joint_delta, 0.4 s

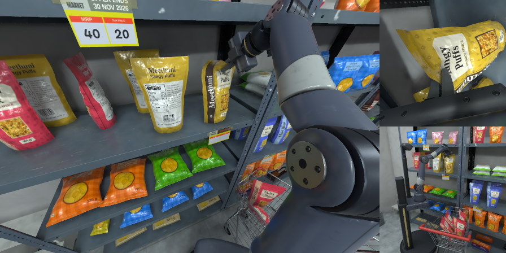R joints -7 20 39 28 78 59, 583 167 1492, 56 53 -63, -46 -43 -78, 2. Torso joints 577. Base. Head 13 38. Camera 25 174 1616, 77 18 -61, 23 -97 0

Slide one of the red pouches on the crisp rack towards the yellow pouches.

R515461585570400445498 B500500500 E499500
